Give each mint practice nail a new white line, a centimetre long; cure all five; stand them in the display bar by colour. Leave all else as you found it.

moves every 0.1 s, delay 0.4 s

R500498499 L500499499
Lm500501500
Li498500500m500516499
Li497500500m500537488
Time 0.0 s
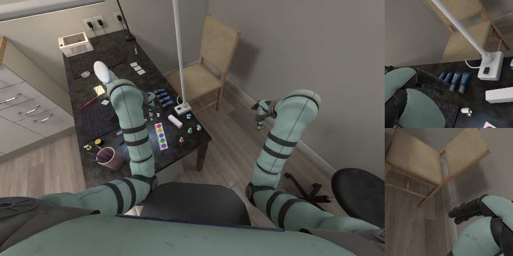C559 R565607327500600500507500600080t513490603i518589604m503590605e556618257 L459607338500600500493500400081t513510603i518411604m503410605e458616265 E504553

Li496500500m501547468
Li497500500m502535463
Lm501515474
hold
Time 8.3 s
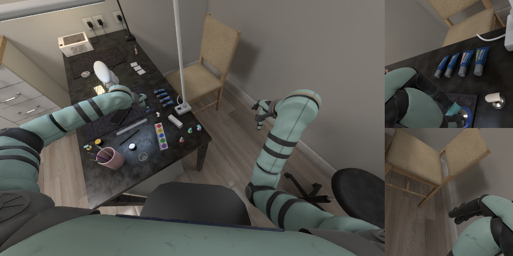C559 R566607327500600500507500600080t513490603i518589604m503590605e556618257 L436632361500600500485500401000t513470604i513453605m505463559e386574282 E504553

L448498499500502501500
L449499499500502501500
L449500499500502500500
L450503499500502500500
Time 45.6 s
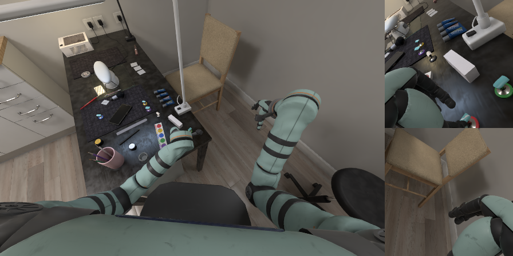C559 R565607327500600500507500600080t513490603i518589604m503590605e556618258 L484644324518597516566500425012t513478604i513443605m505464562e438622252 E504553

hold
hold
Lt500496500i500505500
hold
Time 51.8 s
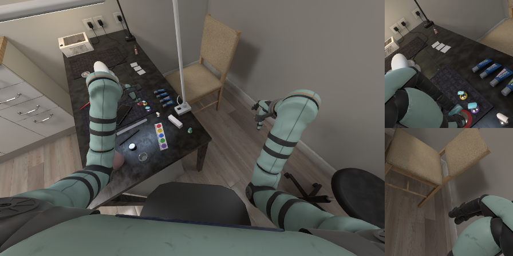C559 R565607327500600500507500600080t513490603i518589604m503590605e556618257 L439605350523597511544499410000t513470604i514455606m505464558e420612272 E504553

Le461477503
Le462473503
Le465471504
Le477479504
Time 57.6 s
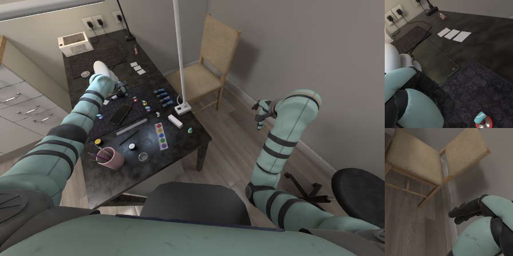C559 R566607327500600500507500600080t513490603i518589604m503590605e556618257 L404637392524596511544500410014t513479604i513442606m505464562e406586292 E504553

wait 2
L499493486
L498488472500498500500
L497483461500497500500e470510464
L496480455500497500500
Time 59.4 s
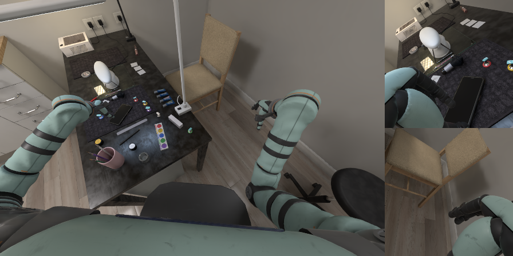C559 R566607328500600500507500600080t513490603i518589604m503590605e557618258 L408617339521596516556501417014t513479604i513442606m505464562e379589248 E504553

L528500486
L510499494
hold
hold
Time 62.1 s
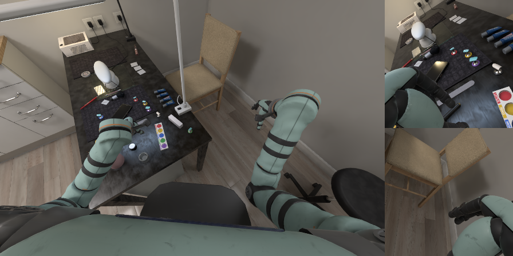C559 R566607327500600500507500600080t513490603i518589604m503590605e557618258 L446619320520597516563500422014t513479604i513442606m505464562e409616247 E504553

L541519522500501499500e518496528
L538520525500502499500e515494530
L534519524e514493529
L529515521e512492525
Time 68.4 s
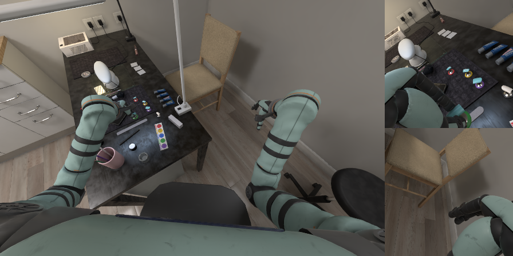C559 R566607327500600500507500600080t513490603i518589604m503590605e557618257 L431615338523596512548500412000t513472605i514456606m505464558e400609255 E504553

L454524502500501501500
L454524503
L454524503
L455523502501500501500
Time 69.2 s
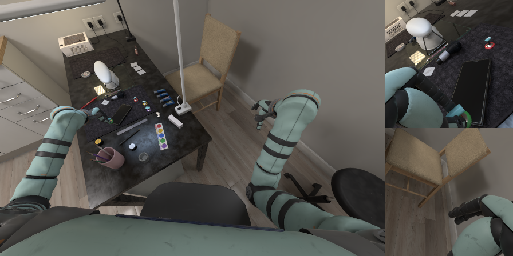C559 R566607328500600500507500600080t513490603i518589604m503590605e557618258 L390635344524596511544500410000t513472605i514456606m505464558e388601244 E504553

L500512499
L501507498
L501503498
hold
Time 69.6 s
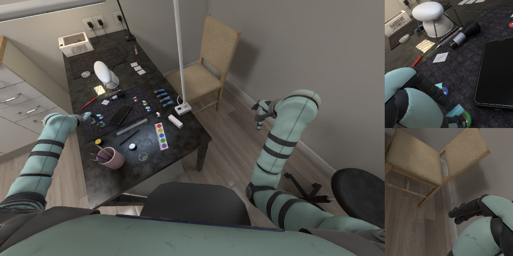C559 R566607328500600500507500600080t513490603i518589604m503590605e557618257 L375644345524596512543500410000t513472605i514456606m505464558e387599246 E504553

hold
hold
hold
Lt500498499i500502499
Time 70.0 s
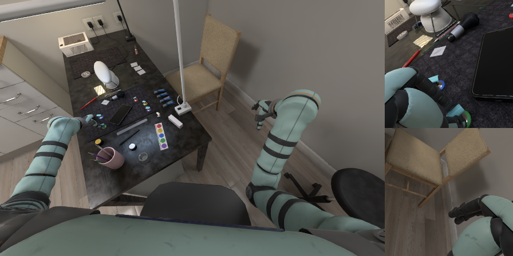C559 R566607327500600500507500600080t513490603i518589604m503590605e557618257 L375649345523597512543500410000t513472605i514456606m505464558e388600246 E504553

Lt500501500i500501500
Li500499500
Lt500502500i500498500
Lt500502500i500498500
Lt500503500i499494501
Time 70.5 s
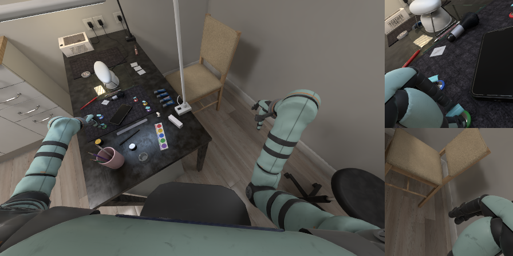C559 R566607328500600500507500600080t513490603i518589604m503590605e557618257 L375649345523597512543500410000t513472604i514455606m505464558e388600247 E504553

Lt500508500i499486499m500500502
Lt500508500i498482500m500500503
Lt500504500i499489499m500500503
Lt500499500i500497499
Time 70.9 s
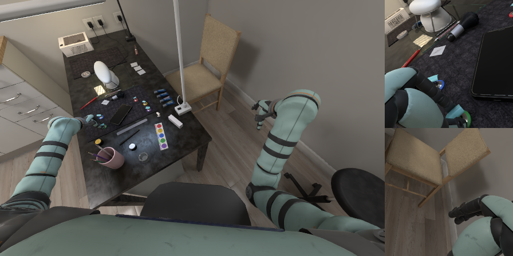C559 R566607328500600500507500600080t513490603i518589604m503590605e557618257 L375649345523597512543500410002t513474605i514456606m505464558e388601246 E504553

Lm500500501
Li500501500
hold
hold
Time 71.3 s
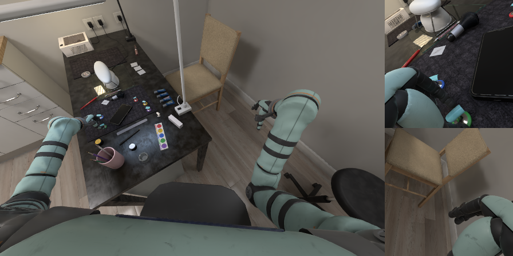C559 R566607328500600500507500600080t513490603i518589604m503590605e557618257 L375649345523597512543500410016t513481605i512441606m505464561e388601246 E504553

L501494500
L501487499
L499480498
L495476496
L492477495
L490481494
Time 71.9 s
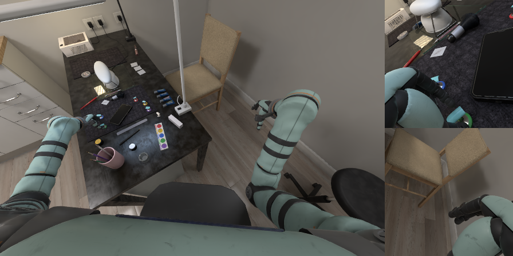C559 R566607327500600500507500600080t513490603i518589604m503590605e557618257 L375647345523597512544500410014t513479605i513442606m505464562e388600247 E504553

L493487495
L497493498
L500497499
hold
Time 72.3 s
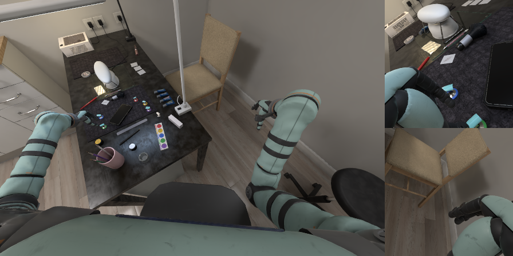C559 R566607328500600500507500600080t513490603i518589604m503590605e557618258 L372638344523597512544501410014t513479605i513442606m505464562e384597245 E504553

hold
hold
hold
L502498498
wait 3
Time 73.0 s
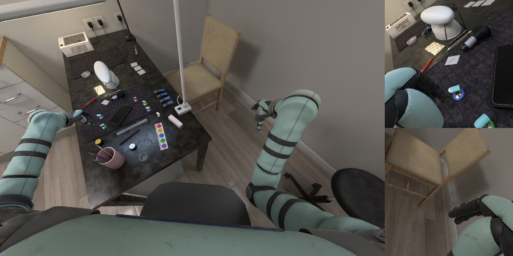C559 R566607328500600500507500600080t513490603i518589604m503590605e557618257 L370636343523597512543500410014t513479605i513442606m505464562e382595244 E504553

B498501499
B494505496
B487511492
B480517488
B473523484
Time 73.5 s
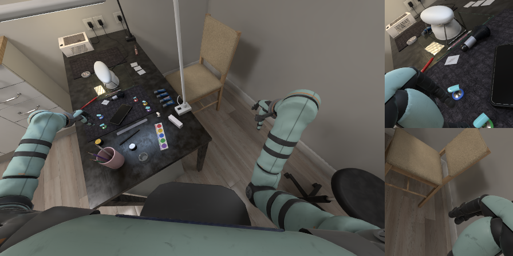C559 R566607328500600500507500600080t513490603i518589604m503590605e557618257 L371636343523597512543500410014t513479605i513442606m505464562e382595244 E504553

B467528480
B462533477
B458536474
B454539472
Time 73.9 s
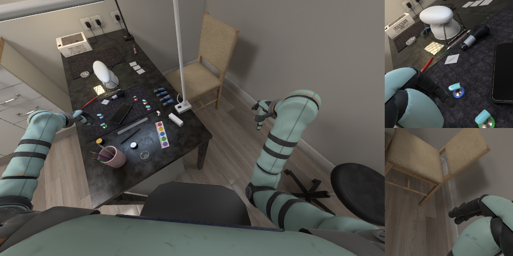C559 R565607327500600499507501600080t513490603i518589604m503590605e555618256 L370636342523597511544500410014t513479605i513442606m505464562e381595242 E504553

B451542470
B449544469
B448545469
B449545469
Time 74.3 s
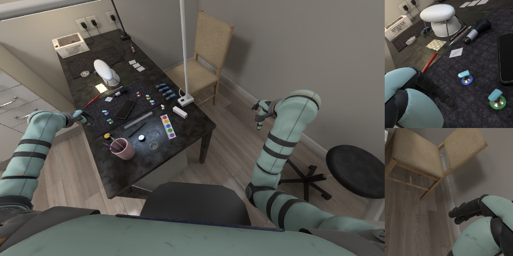C559 R565607327500600500507500600080t513490603i518589604m503590605e556618257 L371636343523597512543500410014t513479605i513442606m505464562e382595243 E504553

B450544469
B451542470
B454539472
B458536475
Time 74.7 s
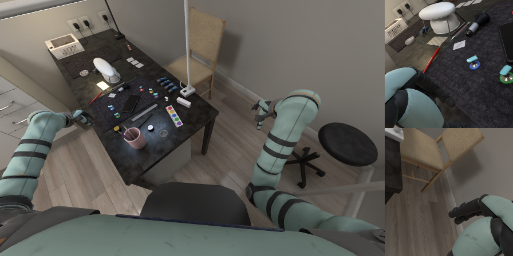C559 R565607328500600500507500600080t513490603i518589604m503590605e556618258 L371636343523597512543500410014t513479605i513442606m505464562e382595244 E504553

B463532478
B468527480
B474522484
B481517488
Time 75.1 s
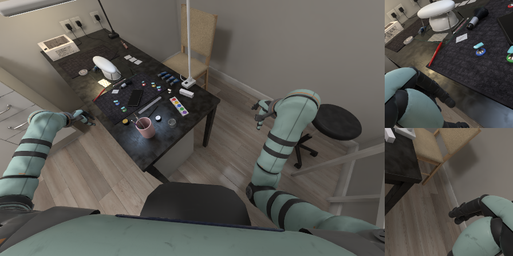C559 R566607328500600500507500600080t513490603i518589604m503590605e556618255 L371637343523597512543500410014t513479605i513442606m505464562e381595243 E504553

B488511492
B494505496
B498505496
B499511491
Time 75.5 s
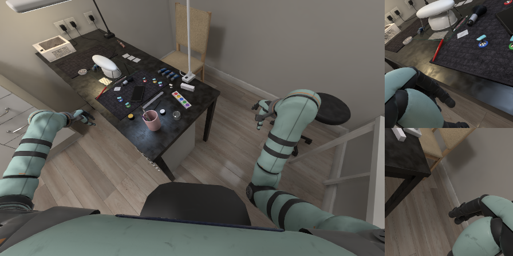C559 R566607328500600500507500600080t513490603i518589604m503590605e558618258 L371636344523597512543500410014t513479605i513442606m505464562e383595245 E504553

B498521482
B497531473
B497540466
B496548460
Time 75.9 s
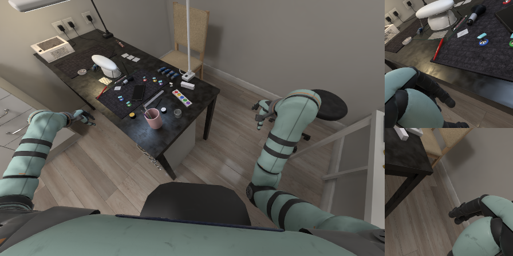C559 R566607328500600500507500600080t513490603i518589604m503590605e557618258 L371636343523597512543501410014t513479605i513442606m505464562e382595244 E504553

B496555454
B496559449
B496563445
B495566444
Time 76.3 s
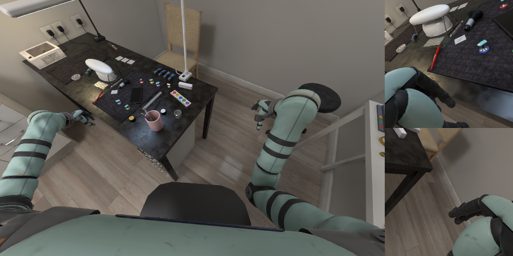C559 R565607328500600500507500600080t513490603i518589604m503590605e556618258 L370636343523597512543501410014t513479605i513442606m505464562e381595244 E504553

B495567443
B496567443
B496565445
B496561449
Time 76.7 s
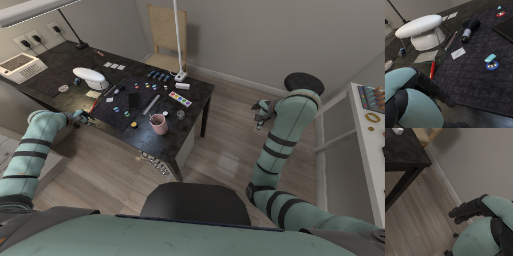C559 R565607328500600500507500600080t513490603i518589604m503590605e556618258 L371636343523597512543500410014t513479605i513442606m505464562e382595244 E504553

B496556453
B496549458
B496541464
B497533472
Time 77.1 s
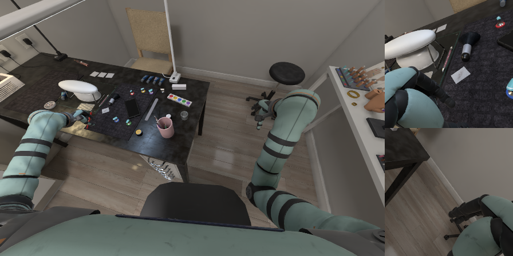C559 R566607328500600500507500600080t513490603i518589604m503590605e558618258 L371637343523597512543500410014t513479605i513442606m505464562e383595245 E504553

B498524480
B499514488
hold
hold
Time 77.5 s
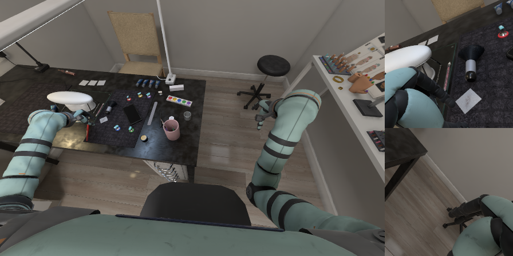C559 R566607328501600500507500600080t513490603i518589604m503590605e559618258 L372637343523597512543500410014t513479605i513442606m505464562e384595244 E504553

hold
hold
hold
hold
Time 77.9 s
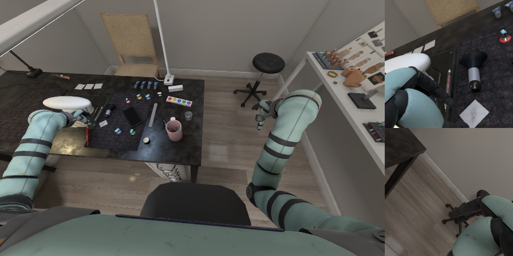C559 R567607328501600500507500600080t513490603i518589604m503590605e559618257 L372637343523597512543500410014t513479605i513442606m505464562e384595244 E504553

hold
hold
hold
R501501499e510503499 L501497499
